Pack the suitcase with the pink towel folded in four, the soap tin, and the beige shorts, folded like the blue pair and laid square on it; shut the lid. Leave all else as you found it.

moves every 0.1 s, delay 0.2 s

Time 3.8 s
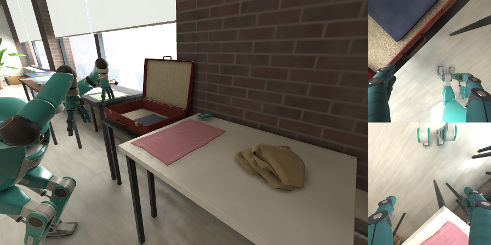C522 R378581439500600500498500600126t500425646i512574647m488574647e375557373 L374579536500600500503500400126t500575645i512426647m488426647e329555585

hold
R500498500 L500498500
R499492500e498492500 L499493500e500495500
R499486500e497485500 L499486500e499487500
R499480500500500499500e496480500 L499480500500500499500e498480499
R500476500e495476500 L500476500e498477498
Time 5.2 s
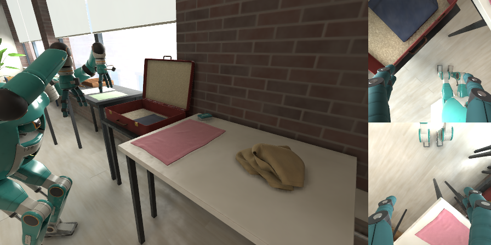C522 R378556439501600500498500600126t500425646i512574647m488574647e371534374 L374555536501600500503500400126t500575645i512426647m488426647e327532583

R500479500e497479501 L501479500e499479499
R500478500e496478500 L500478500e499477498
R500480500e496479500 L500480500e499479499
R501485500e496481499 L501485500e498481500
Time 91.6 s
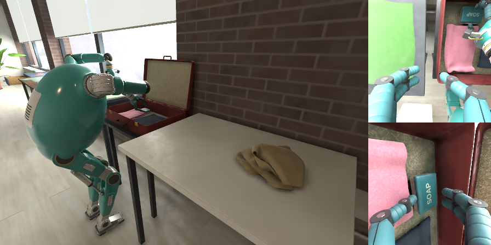C522 R408619635545574549551433554048t500466646i512532647m488532647e431560554 L346574635500600500573500431039t500528646i512473647m488473647e271520631

R496495496
R497495496e501494501
R498497498
hold
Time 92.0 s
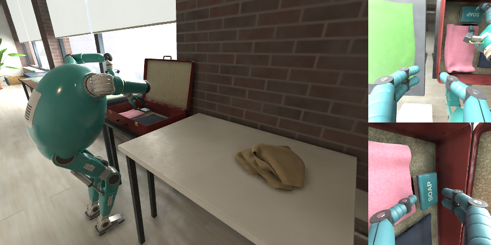C522 R406617633545574549551433554048t500466646i512532647m488532647e432558554 L346574635500600500573500431039t500528646i512473647m488473647e271520631

hold
R500500500
R499497498499500501500
R497481490496500504500
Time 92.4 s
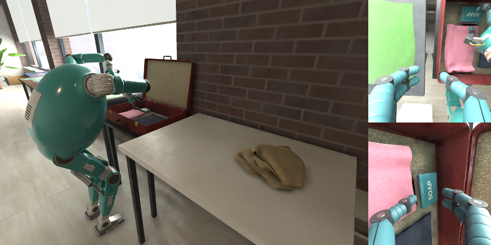C522 R406616633546574549551433554048t500466646i512532647m488532647e432558554 L346574635500600500573500431039t500528646i512473647m488473647e271520631

R495465483493500506500
R495460479492500507500
R496464478491499507500e514478494
R500468478490494505500e516478492
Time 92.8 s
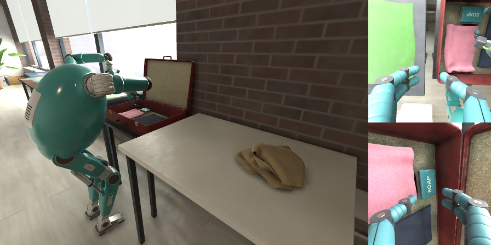C522 R403604626539582542556442560048t500466646i512532647m488532647e436552553 L346574635500600500573500431039t500528646i512473647m488473647e271520631

R503472477490489503500e519481489
R506475475491487502500e521484486
R508476474491486501500
R511477473491486501500
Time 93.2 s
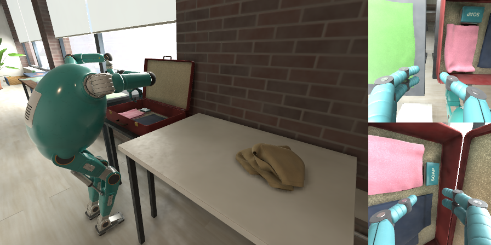C522 R404592615529589535549455574048t500466646i512532647m488532647e445543548 L346574635500600500573500431039t500528646i512473647m488473647e271520631

R513479472490486501500
R514480471490486501500
R515481471491486501500
R516482471491486502500
